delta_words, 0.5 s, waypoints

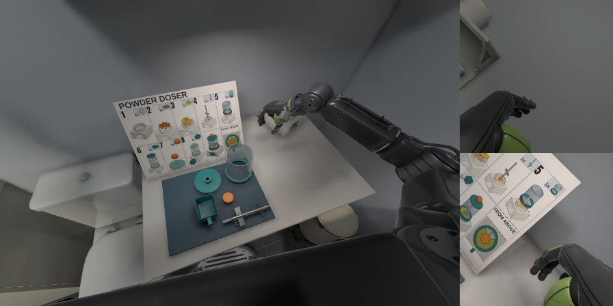R 151 457 468, -5 100 5, -63 -7 78, 45, tips 15 17 124, 24 77 125, 6 76 125, -10 40 66, -21 39 60. L -591 73 130, 40 -17 90, 88 33 -33, 96, tips 15 12 123, 21 -106 124, 4 -106 125, -13 -107 122, -28 -104 102. Base. Head -10 53. Camera 1422, 0 80 60, 100 0 0

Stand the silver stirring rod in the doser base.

R right 1 up 3 near 5 tipaway 0 open 1t500500500i500500500m500500500r500500500l500500500 L right 1 up 2 near 7 tipaway 0 B409494491
